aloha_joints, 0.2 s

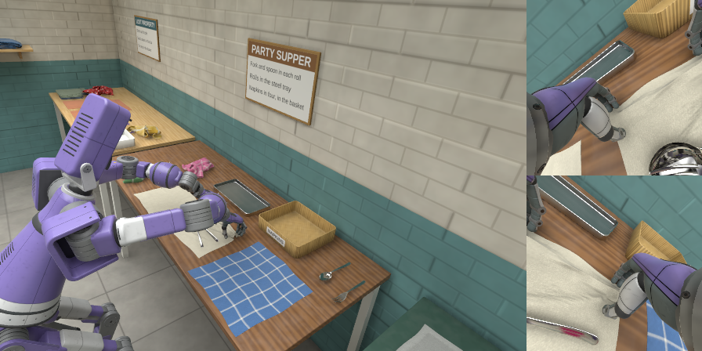R joints 133 23 -124 85 -119 47 -99, 650 -86 15, 0 0 -100, 100 0 0, 48, tips 15 16 124, 21 79 125, 5 78 125, -13 79 121. L joints 108 34 -85 85 47 -64 60, 653 120 15, 0 0 -100, -100 0 0, 42, tips 15 -18 125, 24 -75 125, 6 -76 125, -10 -40 66. Torso joints 340. Base. Camera -7 -1060 937, 57 68 -46, 79 -61 7
[1.889, 0.589, -1.492, 1.490, 0.824, -1.123, 1.047, 0.44, 0.015, -0.018, 0.125, 0.024, -0.075, 0.125, 0.006, -0.076, 0.125, -0.010, -0.040, 0.066, 2.319, 0.408, -2.169, 1.479, -2.074, 0.819, -1.726, 0.50, 0.015, 0.016, 0.124, 0.021, 0.079, 0.125, 0.005, 0.078, 0.125, -0.013, 0.079, 0.121, 0.340, 0.000, 0.000, 0.000]

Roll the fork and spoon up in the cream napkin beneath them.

[1.894, 0.590, -1.491, 1.494, 0.825, -1.134, 1.048, 0.44, 0.015, -0.018, 0.125, 0.024, -0.075, 0.125, 0.006, -0.076, 0.125, -0.010, -0.040, 0.066, 2.323, 0.408, -2.167, 1.481, -2.067, 0.820, -1.734, 0.50, 0.015, 0.015, 0.124, 0.021, 0.078, 0.126, 0.005, 0.079, 0.126, -0.013, 0.079, 0.121, 0.340, 0.000, 0.000, 0.000]
